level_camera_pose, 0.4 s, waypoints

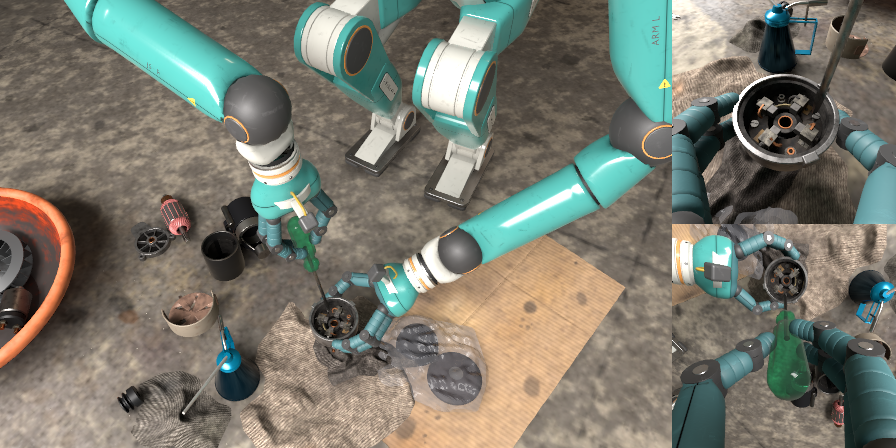R -65 574 434, 13 99 1, -86 12 -50, 13, tips 0 -15 145, 12 12 145, -12 18 146. L -28 764 410, -84 49 -24, -27 1 96, 72, tips 0 46 145, 12 -43 146, -12 -43 146. Camera 846, -3 78 63, 100 4 0
R484643358513599501414512450013t500500500i500500500m500500500 L493691352416549476473501596072t500500500i500500500m500500500

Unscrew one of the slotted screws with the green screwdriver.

R481644358520598500408519533000t500527486i500480490m500473487 L494691353420549466462502593058t500466492i500529495m500528495
